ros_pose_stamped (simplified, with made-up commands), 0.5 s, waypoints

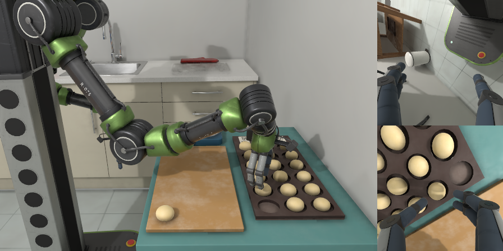R 615 -353 909, 0 0 -100, -58 -82 0, 49, tips 0 -33 145, 12 33 147, -12 32 146. L 148 129 713, 16 -63 -76, -19 74 -65, 126, tips 0 75 145, 12 -74 147, -12 -74 147. Base. Camera 383 -1051 1351, 5 93 -38, 100 -6 -2
right_pose: {position: {x: 0.6147, y: -0.3533, z: 0.9092}, orientation: {x: -0.953, y: 0.304, z: -0.001, w: 0.000}}
right_gripper: {position: 0.0487}
right_thumb: {thumb_x: 0.0000, thumb_y: -0.0335, thumb_z: 0.1448}
right_index: {index_x: 0.0115, index_y: 0.0329, index_z: 0.1466}
right_middle: {middle_x: -0.0115, middle_y: 0.0318, middle_z: 0.1458}
left_pose: {position: {x: 0.1479, y: 0.1288, z: 0.7126}, orientation: {x: -0.119, y: 0.931, z: -0.343, w: 0.042}}
left_gripper: {position: 0.1261}
left_thumb: {thumb_x: 0.0000, thumb_y: 0.0752, thumb_z: 0.1454}
left_index: {index_x: 0.0115, index_y: -0.0741, index_z: 0.1465}
left_middle: {middle_x: -0.0115, middle_y: -0.0741, middle_z: 0.1465}
base: {forward: 0.0000, left: 0.0000, turn_left: 0.000}

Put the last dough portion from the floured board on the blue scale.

right_pose: {position: {x: 0.4350, y: -0.4122, z: 0.9318}, orientation: {x: -0.868, y: 0.497, z: 0.000, w: 0.001}}
right_gripper: {position: 0.0611}
right_thumb: {thumb_x: 0.0000, thumb_y: -0.0398, thumb_z: 0.1454}
right_index: {index_x: 0.0115, index_y: 0.0384, index_z: 0.1464}
right_middle: {middle_x: -0.0115, middle_y: 0.0385, middle_z: 0.1468}
left_pose: {position: {x: 0.1473, y: 0.1288, z: 0.7127}, orientation: {x: -0.119, y: 0.931, z: -0.343, w: 0.042}}
base: {forward: 0.0001, left: 0.0001, turn_left: 0.000}
